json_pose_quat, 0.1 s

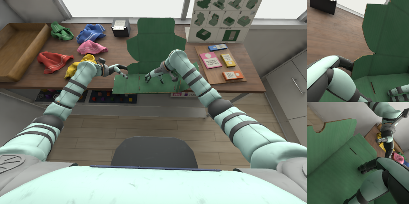R 521 7 772, 1 3 -100, 4 100 3, 81, tips 12 -11 103, 18 88 104, 4 89 105. L 555 165 808, -16 -90 -41, -92 -1 38, 81, tips 13 10 103, 18 -90 104, 4 -90 105. Base. Head 2 55. Camera 152 2 1294, 41 2 -91, 3 -100 -1
{"right": {"position": [0.521, 0.007, 0.772], "rotation": [0.006, 0.020, 1.000, 0.017], "gripper": 0.081, "thumb": [0.012, -0.011, 0.103], "index": [0.018, 0.088, 0.104], "middle": [0.004, 0.089, 0.105]}, "left": {"position": [0.555, 0.165, 0.808], "rotation": [0.481, 0.665, -0.513, 0.252], "gripper": 0.081, "thumb": [0.013, 0.010, 0.103], "index": [0.018, -0.090, 0.104], "middle": [0.004, -0.090, 0.105]}, "base": [0.000, 0.000, 0.000], "head": [0.028, 0.967]}

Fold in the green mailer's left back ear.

{"right": {"position": [0.520, 0.006, 0.760], "rotation": [0.000, 0.018, 1.000, -0.001], "thumb": [0.013, -0.010, 0.104], "index": [0.018, 0.089, 0.104], "middle": [0.004, 0.090, 0.107]}, "left": {"position": [0.531, 0.153, 0.818], "rotation": [0.473, 0.681, -0.491, 0.268], "thumb": [0.013, 0.011, 0.103], "index": [0.018, -0.089, 0.104], "middle": [0.003, -0.090, 0.106]}}
